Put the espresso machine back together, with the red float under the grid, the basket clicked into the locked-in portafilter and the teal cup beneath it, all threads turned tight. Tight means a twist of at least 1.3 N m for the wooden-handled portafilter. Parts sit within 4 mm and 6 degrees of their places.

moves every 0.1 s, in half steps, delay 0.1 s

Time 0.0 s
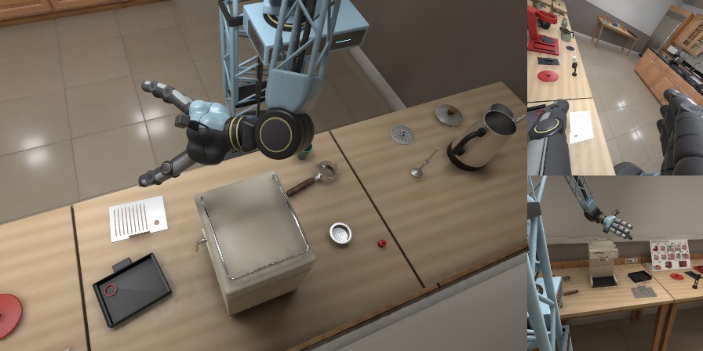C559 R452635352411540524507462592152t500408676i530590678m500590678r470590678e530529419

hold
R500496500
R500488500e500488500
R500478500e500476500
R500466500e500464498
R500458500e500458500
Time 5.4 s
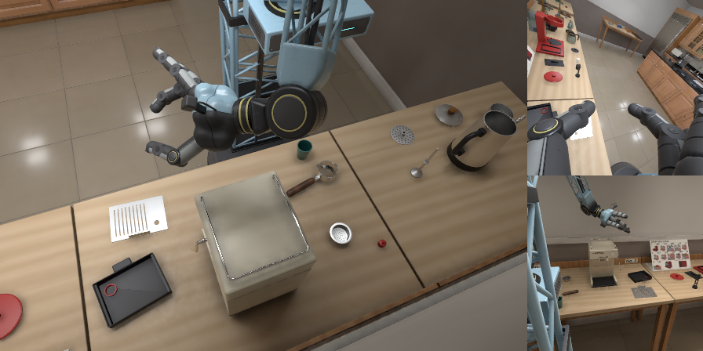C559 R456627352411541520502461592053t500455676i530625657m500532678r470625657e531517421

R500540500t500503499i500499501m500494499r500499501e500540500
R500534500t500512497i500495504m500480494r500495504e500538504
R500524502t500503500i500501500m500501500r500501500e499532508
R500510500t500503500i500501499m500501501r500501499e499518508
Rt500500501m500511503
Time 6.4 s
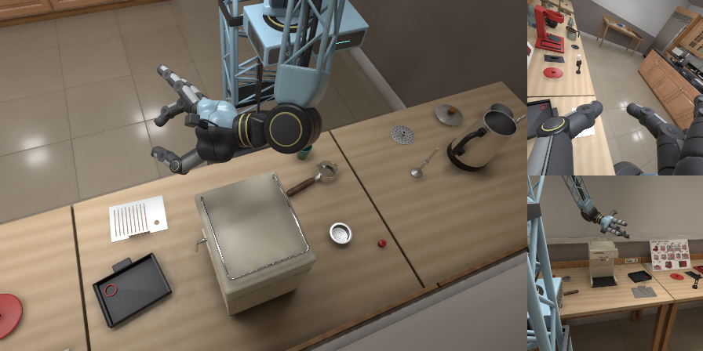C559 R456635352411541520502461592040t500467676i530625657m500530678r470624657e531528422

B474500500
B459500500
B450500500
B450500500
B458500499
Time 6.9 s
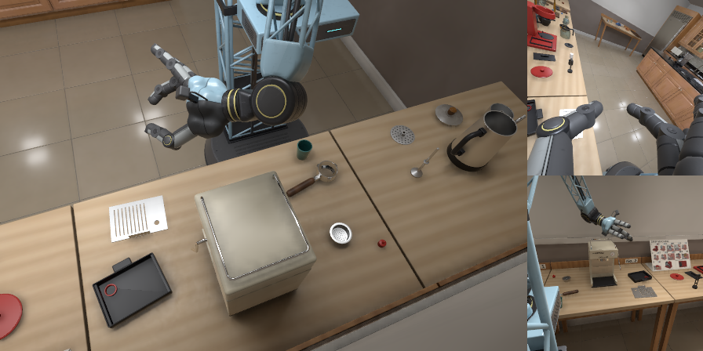C559 R448635372411541520502461592040t500467676i530625657m500530678r470624657e523528441

B472500499
hold
hold
hold
hold
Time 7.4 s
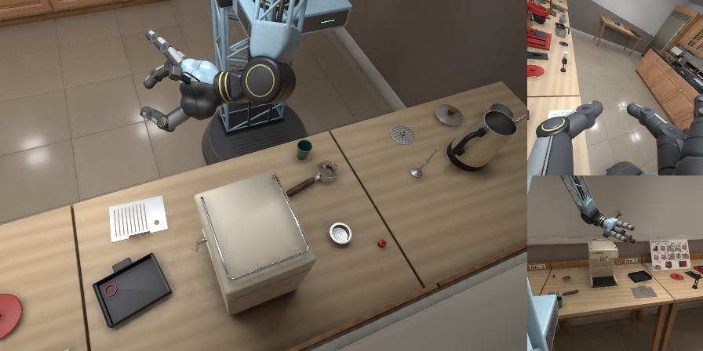C559 R446636378411541520502461592040t500467676i530625657m500530678r470624657e520528448

hold
hold
R526514500495486508500
R556530505489472515500
R590546505486462521500
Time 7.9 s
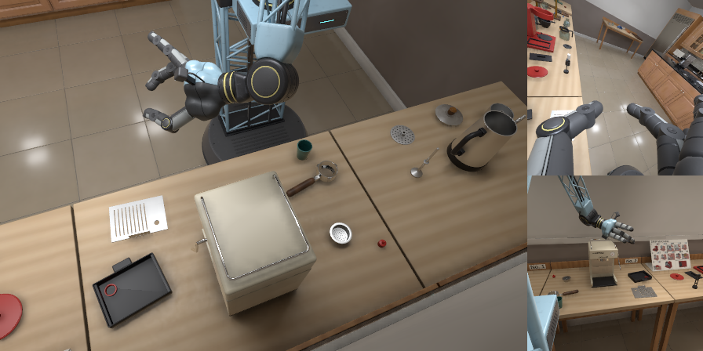C559 R449637378409539513498463593040t500467676i530625657m500530678r470624657e522528448

R606558501488456523500
R615566498494452524500
R619568496498452524500
R619570492502452524500
R615570488506454523500
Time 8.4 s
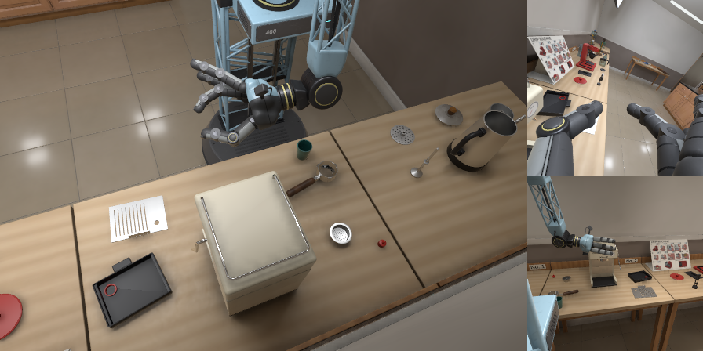C559 R477653376406519472467466588040t500467676i530625657m500530678r470624657e539533444

R614568485512456519500
R614566483517458517500
R614566479521458514500
R612566477525460510500
R612564475530464506500
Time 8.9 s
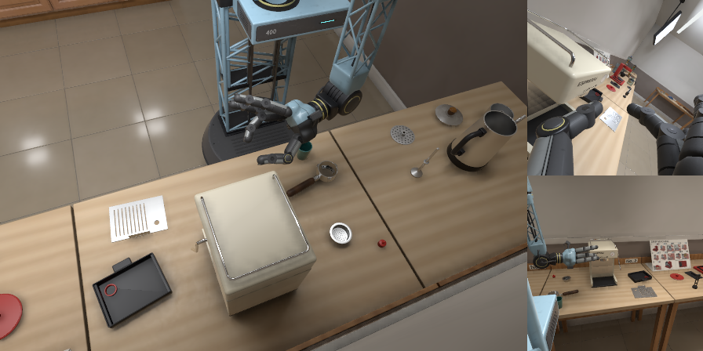C559 R508671370421512440443448564040t500467676i530625657m500530678r470624657e559548434

R613564473534466503500
R611562469538466499500
R611558467541468493500
R609556465543468488500
R610556461546468484500
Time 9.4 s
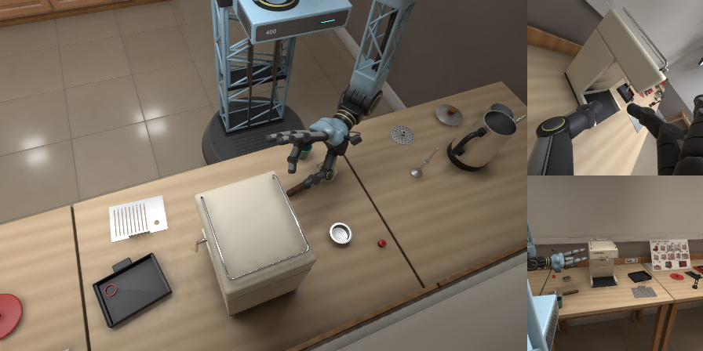C559 R539688362442534426430433525040t500467676i530625657m500530678r470624657e567552435

R610556459548470478500
R610556457548470474500
R610554455549468470500
R606550455549468468500e444498473
R588540459541472471500
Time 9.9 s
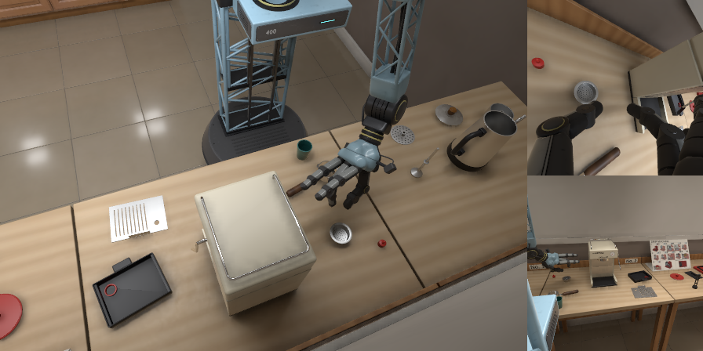C559 R571705350476575439417452474040t500467676i530625657m500531678r470624657e557549432

R569532466532476473500
R562530473528480476500
R556526473524482478500
R552524472520482478500
R544524474518484479500
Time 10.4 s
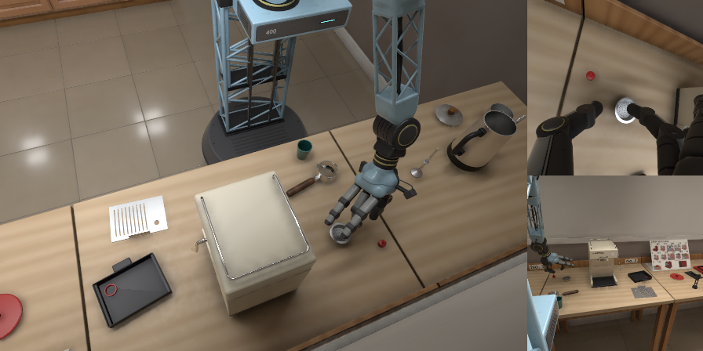C559 R587713344499589455416475451040t500467676i530625657m500531678r470624657e551554425

R542524475518484481500
R542526475518484481500e403562436
R542528475516484479500e397576435
R536526477514486481500e404578442
R517516485509492489500e439550465
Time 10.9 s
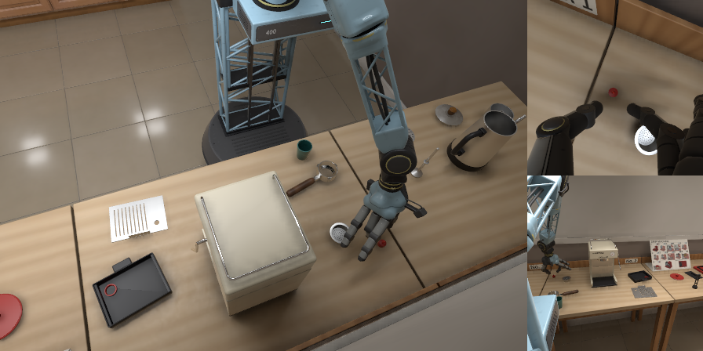C559 R600722338520594471423497436040t500467676i530625657m500531678r470624657e526572408

hold
hold
R498498498
R496500496500500498500
Rm500499500
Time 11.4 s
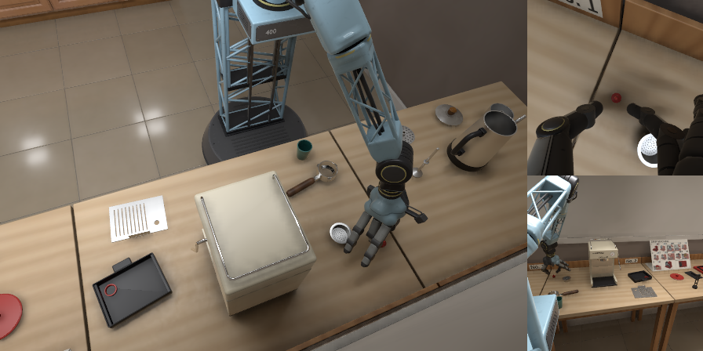C559 R601722337523593473424500435040t500467676i530625657m500531678r470624657e523575406

R500512494t500503500m500497500
R505532484498500500500i500499502m500495499r500499501
R508544481t500500501i500500501m500499500r500501500
R509540485t500502500m500499500
R505528490t500505500m500496500
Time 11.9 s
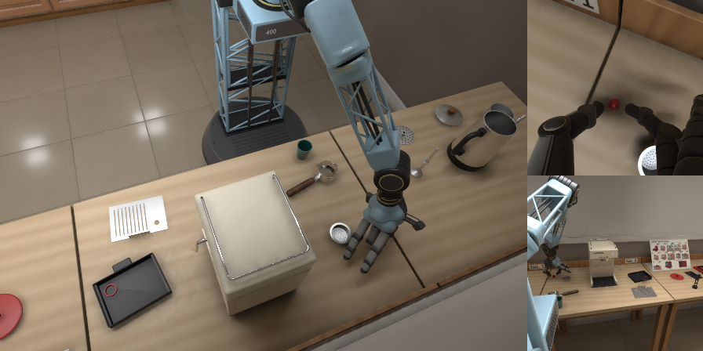C559 R602729334523593472424500435036t500468676i530624658m500527678r470625657e524580404

R502516496t500509500i500501499m500492500
R502508498t500511500m500490500
Rt500503499i500499501m500497499r500498501
Rt500506498i500494505m500492497r500495504
Rt500508497i500493506m500489496r500493506
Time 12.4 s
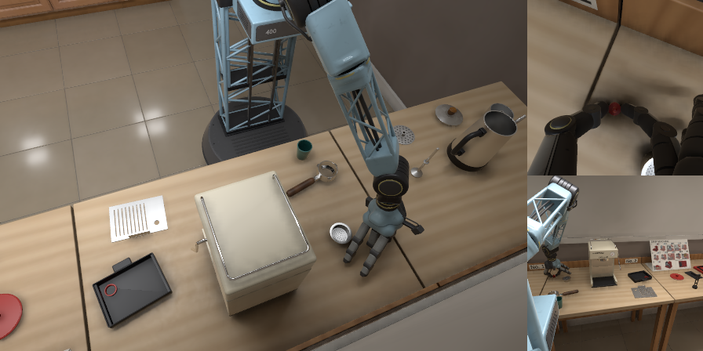C559 R603732333524593472424500435020t500476676i530624658m500520677r470623658e526583402

Ri500492506r500492506
Ri500492506r500492506
R498500500i500492506r500492506
R487488511500502500500i500492505r500492505
R472472528500506500500i500492505m500492497r500492505
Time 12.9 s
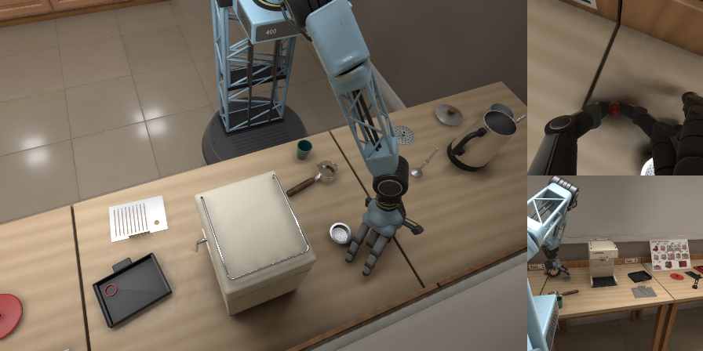C559 R602732334524593472424500435017t500478675i530612667m500518677r470612667e526583402

R450458548500508500500t500504499i500492505m500495499r500492505e507420541
R430454564500510500500t500503499i500492504m500497499r500493504e513402555
R414456573500512500500i500497502r500496502e517398566
R402460574500514500500m500495498r500499500
R396464572502514502500t500504499i500501500m500493498r500499500
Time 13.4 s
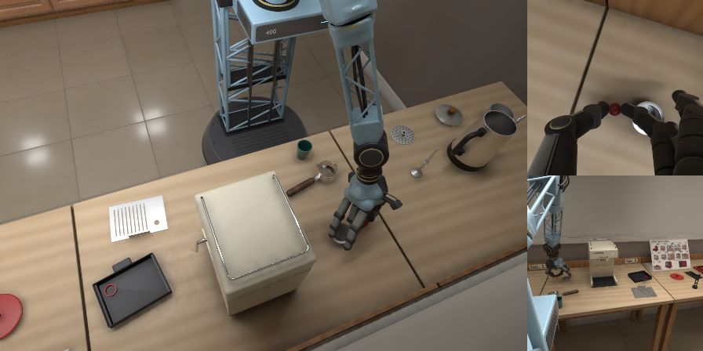C559 R586722348522593470418500442018t500478675i530602673m500519677r470602673e529563414

R394470567502514502500t500505499i500497501m500492498r500497502
R387474561502514502500t500506498m500491497r500495503
R385478557502514502500t500507498i500496502m500490496r500495503
R378482548502516502500i500496502r500496502e501464536
R376484540500516500500i500496502r500497501e480472524
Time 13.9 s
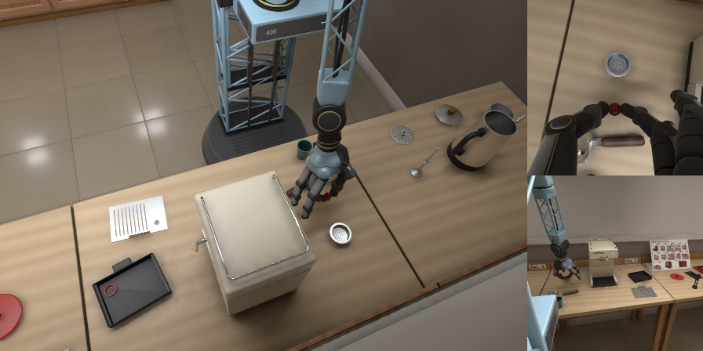C559 R553713366517593467411501455017t500478675i530598675m500518677r470597675e539542433

R375486530500516502500
R372490523502518502500t500505499i500498501m500493498
R372494513502518500500
R371496505500516500500t500504499m500495499r500501500
R372498493500516502500t500502499i500505498m500496499r500505498e426500492
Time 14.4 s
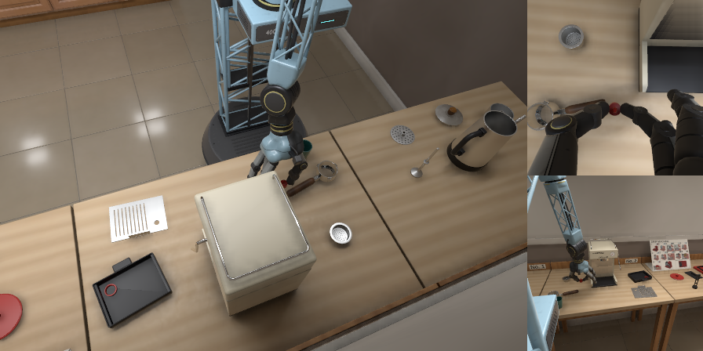C559 R523711371513593465405501468017t500478676i530595676m500519678r470595676e530539435

R373500485502518502500i500508496r500508496e419504489
R374504475502518500500i500509495r500508496e417510487
R376504468500516500500t500503499r500507496e421516487
R379506460500516502500i500504497
R380506452500516502500
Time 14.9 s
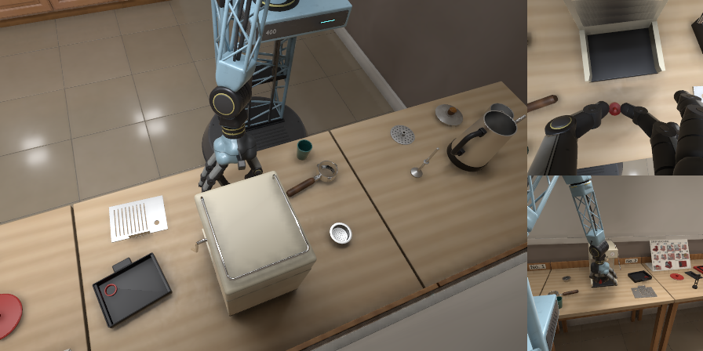C559 R490711366507593464402501482018t500478676i530604671m500519678r470605671e509541432

R384508444498516500500
R387510438498516500500
R389510435500516502500i500501500m500494498
R394510429500516502500m500495498
R398510423498516502500t500504499i500499501m500494498r500499501e498560450
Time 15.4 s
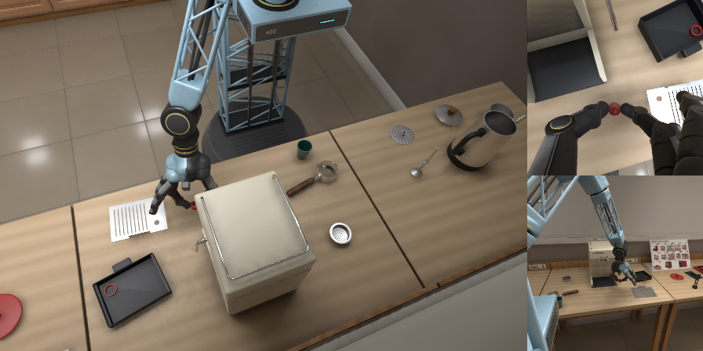C559 R459714351502593464400501496018t500478676i530607670m500519678r470606670e498551424

R400512419498516502500t500505499i500496502m500493498r500497502
R405512414498514502500i500493504m500492497r500494503
R405512410498514502500t500506498i500492504m500490496r500493504
R407512408498514502500t500507498i500493504m500489496r500493503
R414514405498514502500r500495503
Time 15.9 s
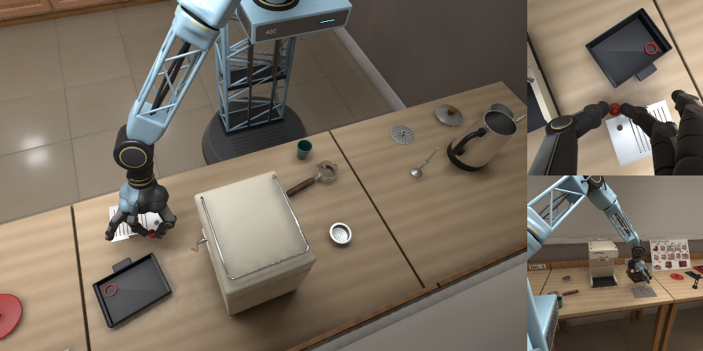C559 R432717330497593465400501510017t500478676i530599674m500518677r470600674e497569411

R420514405498512502500i500497502r500496502
R425512407496512502500i500498501e477600464
R442512421496510502500e478588472
R463512437496508502500
R481506462
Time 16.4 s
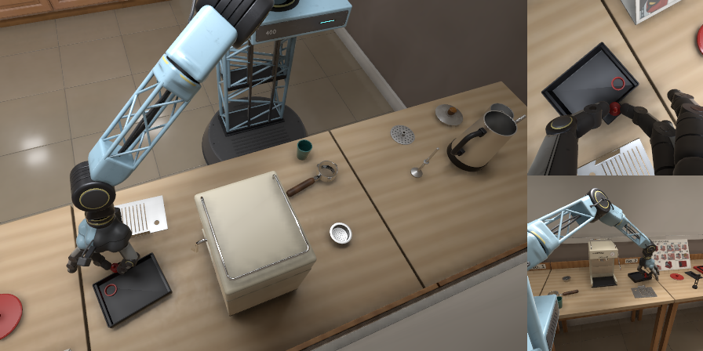C559 R413721308493594465402500520017t500478676i530595676m500518677r470595676e491595401

R491502485
R500498496498502500500t500506498i500499500m500490497r500499500
Rt500504499m500494498
Rt500502499i500504498m500496499r500504498
Ri500509496r500509496
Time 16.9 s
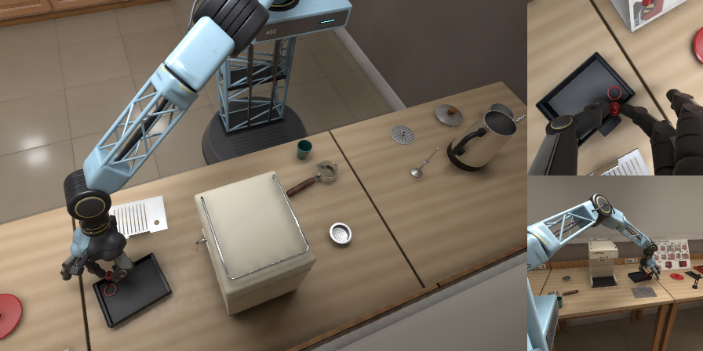C559 R411722305492593465402500522017t500478676i530594676m500519678r470594676e489600399

R501504492500500506500t500506498i500510495m500489496r500510495
R502514478501500514500t500512496i500505498m500482493r500505498
R504522470504500518500t500514495i500498501m500479491r500498501
R503522468504500518500t500517493i500495502m500475489r500494503
R500522476503500514500t500514495i500495502m500479491
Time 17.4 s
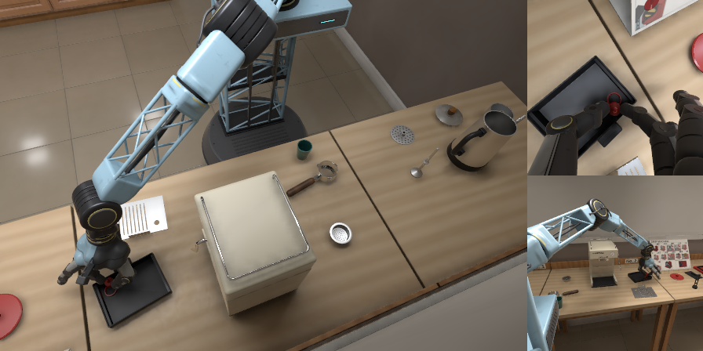C559 R411725299482593467403489522015t500479676i530600674m500518677r470601674e495608396

R501520486501500510500t500512495i500495502m500481492r500495502
R500518494t500511496i500496502m500482493r500496502
R502518498t500510496m500484493
R502514500t500505498i500501500m500493497r500501500
Rt500499500i500503499m500500501r500502499
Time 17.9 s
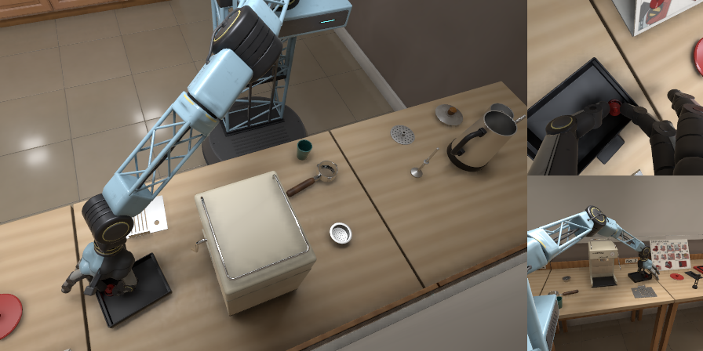C559 R411730298478592468404485522016t500479675i530595676m500518677r470595676e497613395

R502494498m500501500r500502499
R500490498t500499500i500501499
R500490500t500499500m500500499
Rt500498500m500501500
Rt500496500m500503500
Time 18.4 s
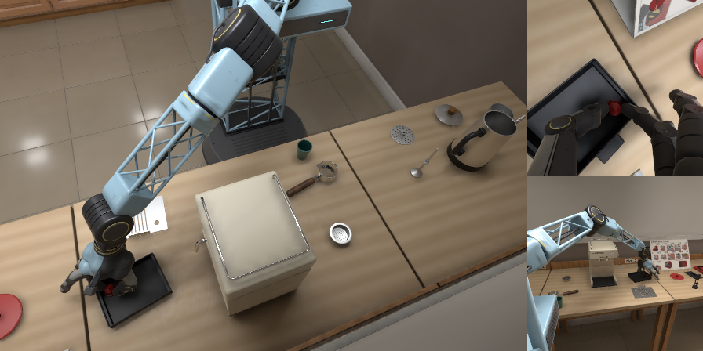C559 R411729297478592467404485522020t500477676i530598675m500520678r470597675e497612395

hold
Ri500509495m500503500r500509495
Ri500517490m500502500r500517490
Ri500520488m500502500r500519488
R502488500i500516489r500517488
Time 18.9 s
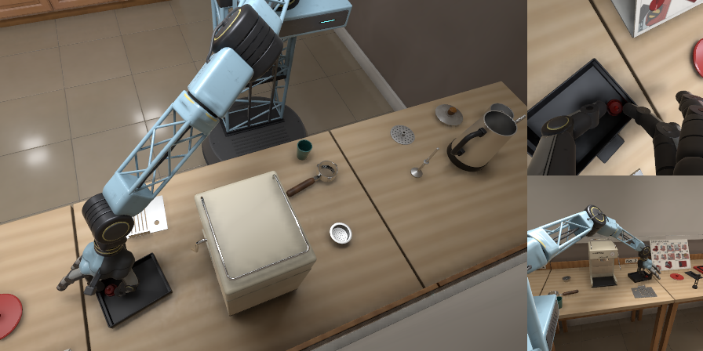C559 R411729297478592467404485522027t500473676i530610668m500524678r470609669e497612395

R504466500i500510492r500511491
R509450515502492500500t500497500m500503500r500507494
R516454548506480499500t500493500i500505496m500507500r500504497
R525466580508468499500t500490500i500503497m500510500e502402526
R535476605510462497500t500489500i500505496m500511500e499394534
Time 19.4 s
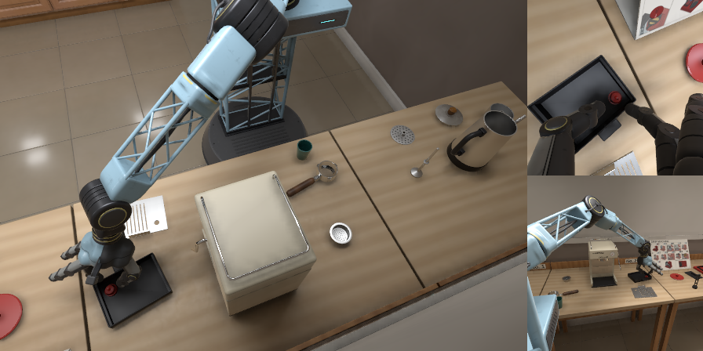C559 R415719306482593467402484508040t500468676i530622659m500531678r470625657e498596399

R547482616512458497500t500488500m500511500e495392542
R554486619514458499500t500488500i500502498m500511500e492398544
R561490615516456499500t500488500m500512500e494410544
R569494610516454499500t500487500m500512500e499422542
R575496607516452499500t500488500m500511500e507430541
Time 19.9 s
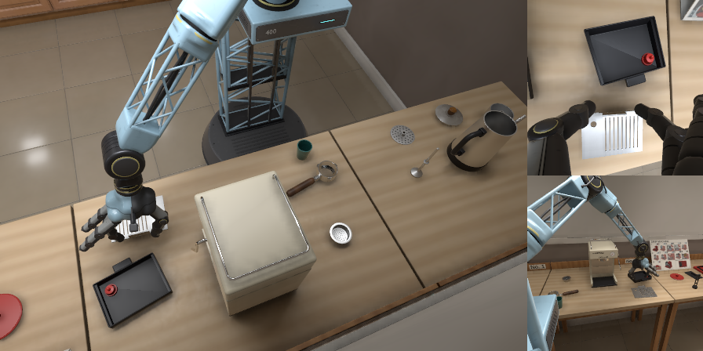C559 R428716333493596472405485472070t500453676i530624657m500546678r470624657e497574408

R582496601516450501500t500491500e515436537
R591496594516448503500m500504500e523444534
R595500588516446505500m500502500e534450531
R604500579515444507500
R611500569515444507500
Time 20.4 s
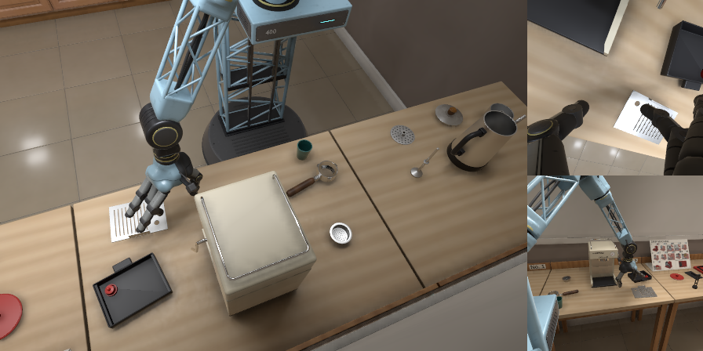C559 R452716358499598482429487431089t500443676i530625657m500555678r470624657e501557419

R615502560515442509500
R620502552513440511500
R625502541511440513500
R628502531509438515500
R629502519507438515500
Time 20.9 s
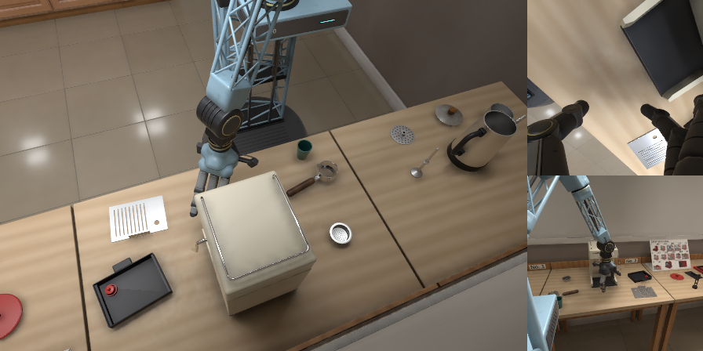C559 R483716371496600491476490403089t500443676i530625657m500555678r470624657e518548425

R628504511507440515500
R626504500505442516500e599500518
R629502493501442516500e585500521
R628502483499440516500e580502523
R629502475497440516500
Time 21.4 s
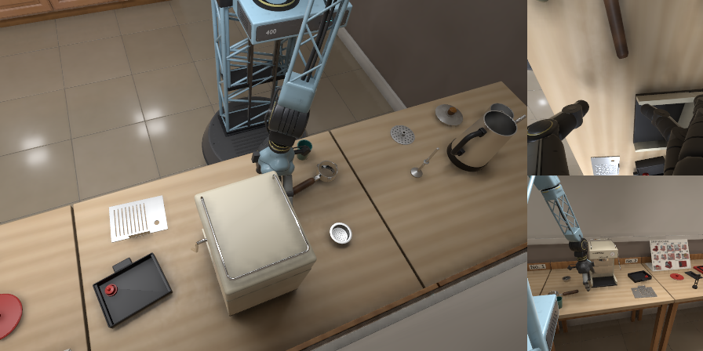C559 R517716372486598489532494405089t500443676i530625657m500555678r470624657e542546430

R627504466495440514500
R624504462495442514500
R620502456493442513500
R619504450489442511500
R613506445487442509500
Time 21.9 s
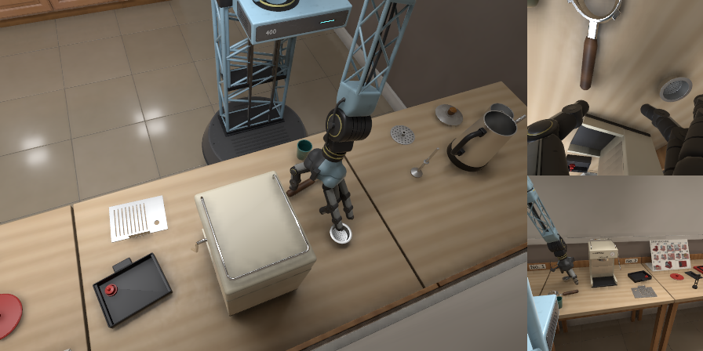C559 R550717361483596476577498436089t500443676i530625657m500555678r470624657e566551435

R601508442487446509500
R587510445489452507500
R564514453492460505500
R537514467492472501500
R515510483
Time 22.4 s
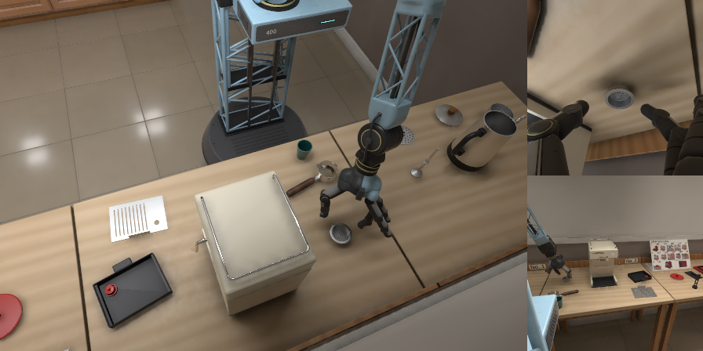C559 R573720346490592461597501477089t500443676i530625657m500555678r470624657e578560435

hold
R498500502500500500500
hold
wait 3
R498500500
hold
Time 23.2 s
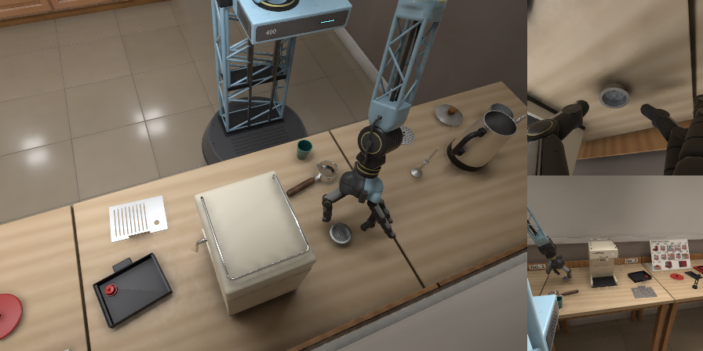C559 R573721345491591460598500478089t500443676i530625657m500555678r470624657e579560435

R498500500
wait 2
R499514494t500501500m500499500
R495530488
R495536484t500508500i500497502m500487500r500499501
R497532486t500501500i500500501m500499500r500500499
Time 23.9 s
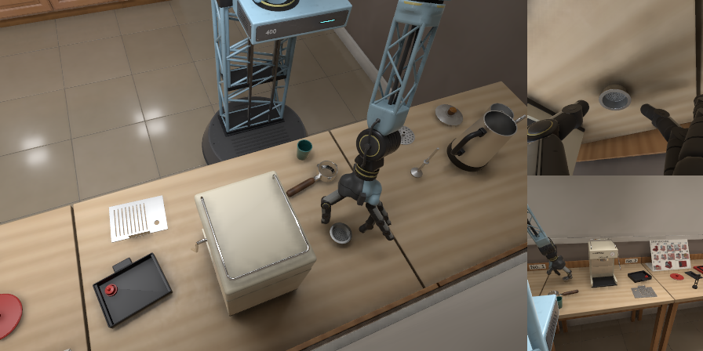C559 R573724344491591460598500478089t500443676i530625657m500555678r470624657e579563433

R497528488t500504500m500495500
R497526490t500501500i500502499
R499520492t500505500m500494500
R498510496t500508500m500491500
R498504498t500510500m500495500
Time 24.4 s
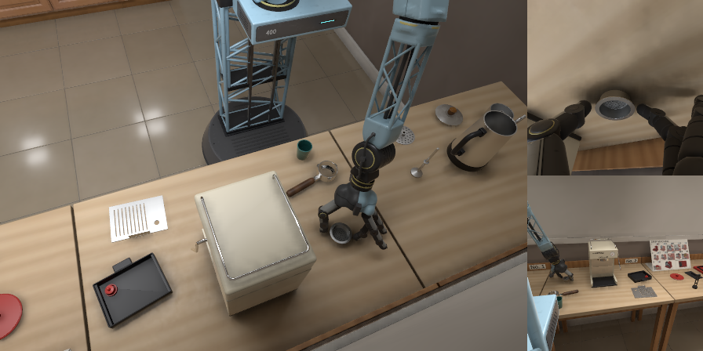C559 R572731341491591460598500478076t500448676i530625656m500547678r470620661e579569429

R498502500t500510500m500495500
Rt500505500m500495500
Rt500501500m500498500
Rt500511498i500498502m500482496r500503497
Rt500523494i500494505m500465489r500499500
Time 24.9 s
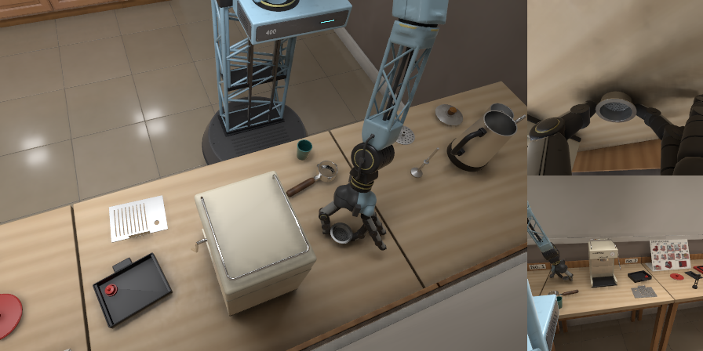C559 R572732341491591460598500478061t500457676i530625657m500540678r470619662e580570428

Rt500530491i500491508m500457484r500496503
Rt500522494i500492507m500468489r500495504
R500496504t500520496i500492506m500472492r500495504
R494480522500488500500t500513498i500492506m500480496r500495504
R486464547500472500500t500508499i500492506m500489498
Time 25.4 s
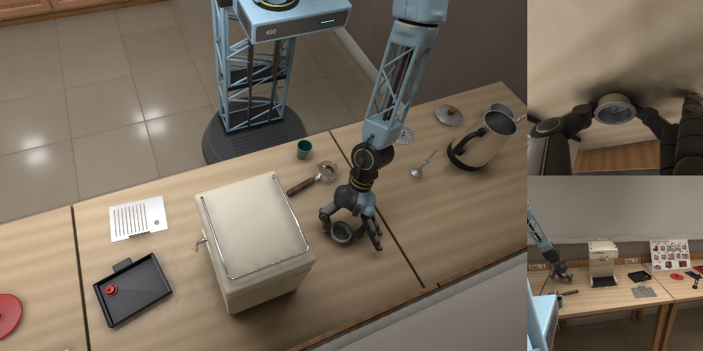C559 R572732341491591460598500478051t500461675i530614666m500535677r470611668e580569428

R473454580498454498500t500505500m500492499
R467456608500442498500t500504500i500499500m500494499r500501499
R464458621502434500500t500503500i500504497m500495500r500505497
R463458625502432500500t500503500m500496500r500508495
R461454625502432498500t500502500i500503498m500497500r500510493
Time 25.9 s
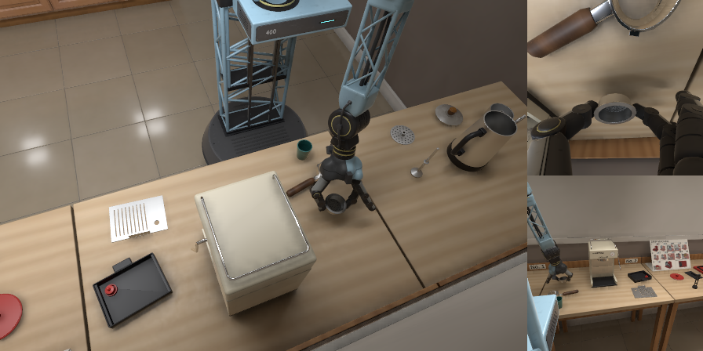C559 R565720366510591460596501526054t500460676i530608670m500537678r470606671e560547436

R462452623502432498500i500503498m500497499r500509493
R462452619502436498500i500504497r500507494e391438529
R467458610502442498500i500505496m500497499
R477470586502452498500t500501500i500506496m500498500r500502499
R487484561502462500500t500502500i500505496m500497500r500501499
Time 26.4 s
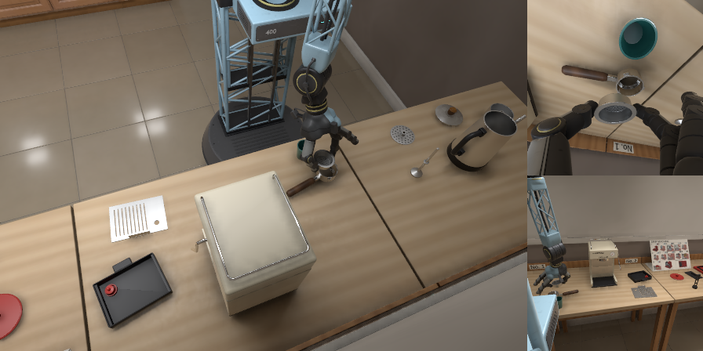C559 R557709395529591470571501571055t500460676i530613666m500538678r470617663e541534443

R497494532502478500500t500503499i500502498m500496499r500499501
hold
R500502502t500502499i500499501r500498501
R500502500502500500500
R500500500t500504499i500497502m500493499r500497502
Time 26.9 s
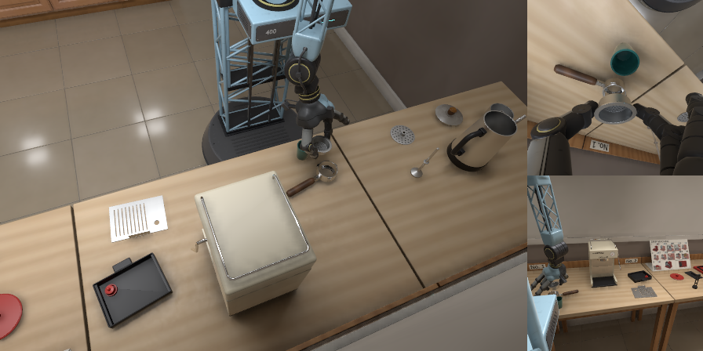C559 R556707403534591476557501582055t500460676i530617663m500538678r470617663e536531445

Rt500507499i500494504m500490498r500493505
R502502498i500492505m500489498r500492505
R513520489502500496500i500492505r500492505
R528540478504500494500t500505500i500492505m500492499r500492505
R537554467505500492500t500504500i500492505m500494499r500493504
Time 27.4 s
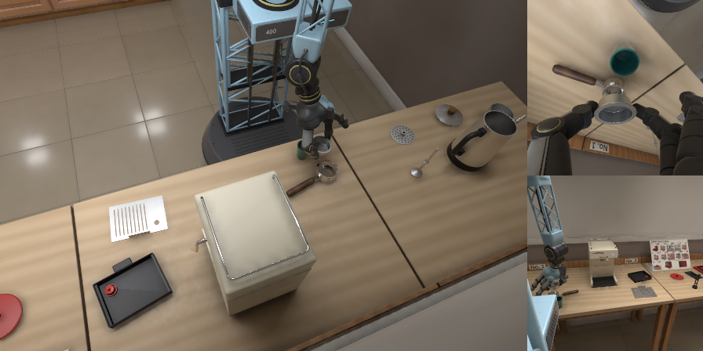C559 R557709402534591477557499582053t500460675i530609669m500537678r470608669e536533443

R541556467505500492500t500503500i500497502m500495500r500497502
R532548477503500492500t500502500i500502499m500496500r500503498
R521540486502500494500i500507496r500508496
R509532493i500509494m500497499r500509494
R502528496t500501500i500506496r500505497
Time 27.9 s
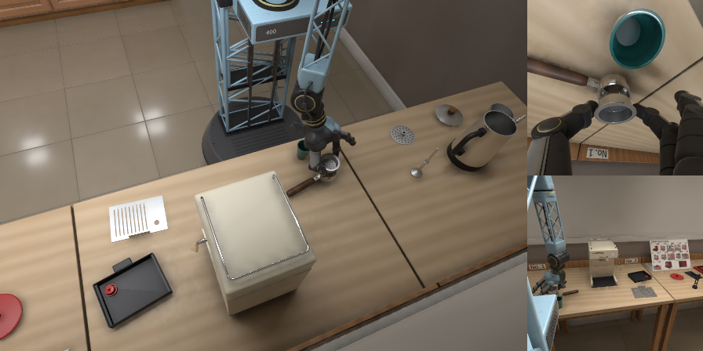C559 R565722396540590481557492582055t500460676i530606671m500538678r470606670e539546429

R500518500i500498501m500499500r500498501
R500510500t500499500i500494504m500501500r500494504
R500506502
R502506502
hold
